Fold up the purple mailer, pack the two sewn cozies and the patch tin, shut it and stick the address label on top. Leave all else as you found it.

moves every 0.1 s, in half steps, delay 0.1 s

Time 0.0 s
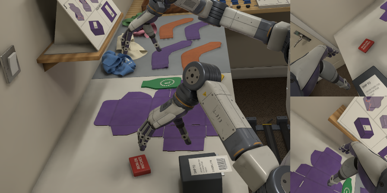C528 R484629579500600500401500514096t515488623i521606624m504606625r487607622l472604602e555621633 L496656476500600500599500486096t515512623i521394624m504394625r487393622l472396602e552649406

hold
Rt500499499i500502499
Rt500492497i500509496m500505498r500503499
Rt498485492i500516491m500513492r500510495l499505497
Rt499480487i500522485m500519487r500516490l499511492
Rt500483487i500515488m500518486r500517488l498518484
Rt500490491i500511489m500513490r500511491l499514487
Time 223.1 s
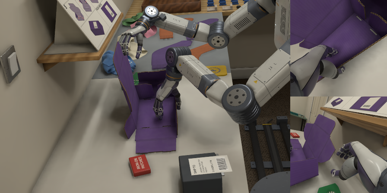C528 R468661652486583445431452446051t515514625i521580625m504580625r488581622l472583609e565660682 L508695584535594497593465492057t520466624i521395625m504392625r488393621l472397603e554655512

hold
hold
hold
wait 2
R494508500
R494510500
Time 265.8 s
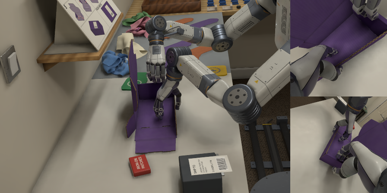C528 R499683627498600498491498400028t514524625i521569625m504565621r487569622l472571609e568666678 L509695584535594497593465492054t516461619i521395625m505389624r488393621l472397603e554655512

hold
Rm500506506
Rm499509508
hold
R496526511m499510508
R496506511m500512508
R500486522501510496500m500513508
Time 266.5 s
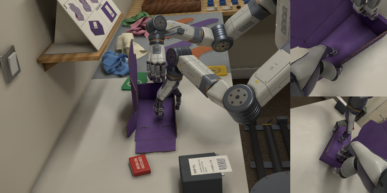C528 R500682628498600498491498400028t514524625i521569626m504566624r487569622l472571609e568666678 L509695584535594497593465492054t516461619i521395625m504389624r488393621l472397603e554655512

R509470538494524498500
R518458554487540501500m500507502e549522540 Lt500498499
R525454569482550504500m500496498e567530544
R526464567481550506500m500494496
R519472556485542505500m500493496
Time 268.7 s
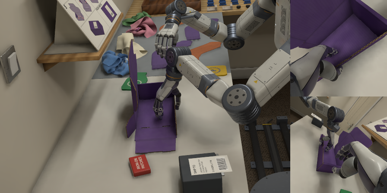C528 R511660634486591460469458415030t514524625i521569626m504569626r487569622l472571609e587671694 L508695584535594497593465492054t516462619i521395625m504390625r488393621l472397603e554655512

R515456467465482508500e510494514
R516450470460484509500e511494517
R517444472459486508500e511494517
R517438477457486507500e513494518
R515434482456488505500e511492517
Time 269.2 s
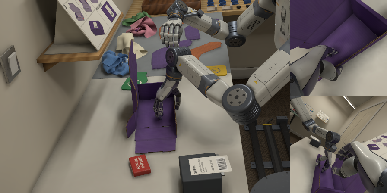C528 R517646625487573433485431429030t514524625i521569626m504569626r487569622l472571609e589669698 L508695584535594497593465492054t516462619i521395625m504390625r488393621l472397603e554655512

R512430490452492501500e512490519
R510428497449494498500e514490520
R502428505448498495500e514490520
R494428515448502491500e514490520
R487432523449504487500e514490520
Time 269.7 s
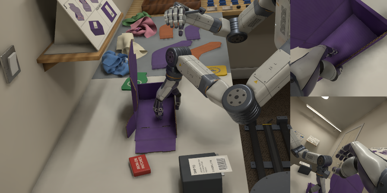C528 R521626623490539409488408462030t514524625i521569626m504569626r487569622l472571609e593666704 L508695584535594497593465492054t516462619i521395625m504391625r488393621l472397603e554655512

R480434531451506484500e514488518
R469442537451510477500e514488518
R461452541453512472500e516488521
R453466546457516467500e516486521
R445478550461516462500e516486521
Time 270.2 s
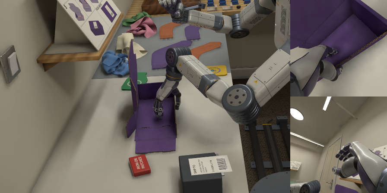C528 R517609632486502401470405502030t514524625i521569626m504569626r487569622l472571609e596663709 L508695584535594497593465492054t516462619i521395625m504390625r488393621l472397603e554655512

R439492550464516459500e516484519
R437508549468516454500e516484519
R434524546472516449500e516484519
R438538541475514448500e516484519
R440550535480510445500e514484518
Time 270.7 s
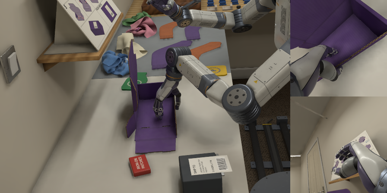C528 R502608644470484406440427532030t514524625i521569626m504569626r487569622l472571609e600658714 L508695584535594497593465492054t516462619i521395625m504390625r488393621l472397603e554655512

R446564529483506442500e514482518
R455574522486504441500e514482518
R465582514490500441500
R475586510492496441500
R485584511497496445500
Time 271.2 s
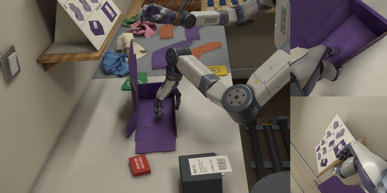C528 R493624649460490409415468541030t514524625i521569626m504569626r487569622l472571609e604653719 L508695584535594497593465492054t516462619i521395625m504390625r488393621l472397603e554655512

R494578515502496454500e520486514
R504572518509494459500e522486515
R513564516512488464500e523488513
R522552510511484470500e521486512
R528544504510480474500e521484512
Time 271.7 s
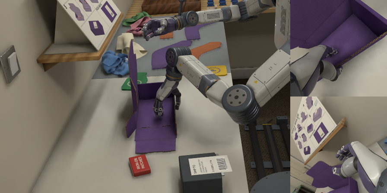C528 R494641653463507407407497536030t514524625i521569626m504569626r487569622l472571609e608651722 L508695584535594497593465492054t516462619i521395625m504390625r488393621l472397603e554655512

R535534498506478479500e519484512
R538524495503476482500e517486511
R539518493501474485500e515486510
R537510493500474489500e514488509
R537504493499476491500e512488507
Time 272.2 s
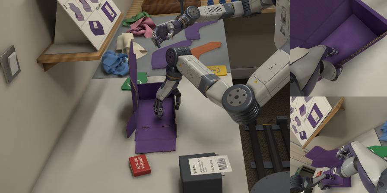C528 R505648652484516403402512518030t514524625i521569626m504569626r487569622l472571609e613647725 L508695584535594497593465492054t516462619i521395625m504390625r488393621l472397603e554655512

R537498493498476495500e512490507
R532494495497478497500e511490506
R529494496494480498500e509492505
R525490497494482500500e507492505
R523492496494482500500e505494504
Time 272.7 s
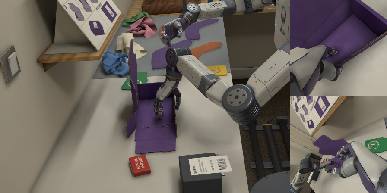C528 R516647651503514401401516499030t514524625i521569626m504569626r487569622l472571609e616644726 L508695584535594497593465492054t516462619i521395625m504391625r488393621l472397603e554655512

R516492497496486500500e503492503
R511492498496490500500e504496501
R507494498496492500500e504498501
R504498500497494501500
hold
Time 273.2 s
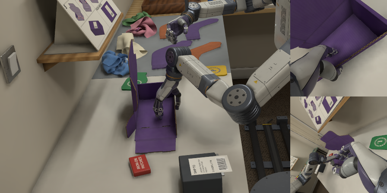C528 R523643650515510402402514487030t514524625i521569626m504569626r487569622l472571609e617643727 L508695584535594497593465492054t516462619i521395625m504390625r488393621l472397603e554655512

hold
R494504500
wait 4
R492502499
hold
R491502501
hold
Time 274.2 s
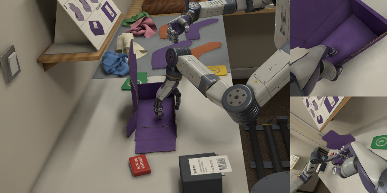C528 R524643650515510402402514486030t514524625i521569626m504569626r487569622l472571609e617642727 L508695584535594497593465492054t516462619i521395625m504390625r488393621l472397603e554655512

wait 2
Rt502501500i500501500
Rt521506500i501514501m500508502r500502500
Rt543528490i503538496m500528504r500512502l498507500
Rt550548474i505561481m500558495r498543498l494520498
Rt532561459i505558472m500570479r496559488l490538488
Rt498558457i503534479m501550479r496555479l490541479
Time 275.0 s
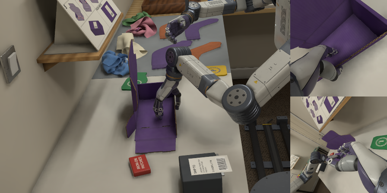C528 R524643650515510402402514486042t564557611i524618618m504610628r486596624l469584609e617642727 L508695584535594497593465492054t516462619i521395625m504390625r488393621l472397603e554655512

Rt488536471i501513489l494529481
Rt489516487i500505494m501510491r499513489l498514488
Rt494505497i500504495m500507492r500509491l499506493
R487508500
R472520500t497501501
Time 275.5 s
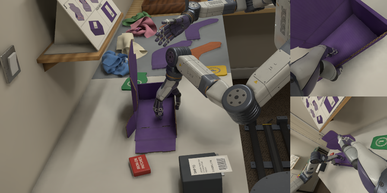C528 R524643650515510402402514486029t558603574i526643598m505652604r483642600l460621587e617643727 L508695584535594497593465492054t516462619i521395625m504390625r488393621l472397603e554655512

R452536501499498497500t499500500
R432552504t501500500
R419564506t500500499
R411568505
R415566504t499500500
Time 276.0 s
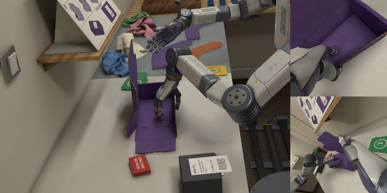C528 R511653651517509402402515485030t556604574i527643597m504653602r483645597l460622585e604654718 L508695584535594497593465492054t516462619i521395625m504390625r488393621l472397603e554655512

R428556503
R446544501
R470524499e477502487
R485510501
R493504502
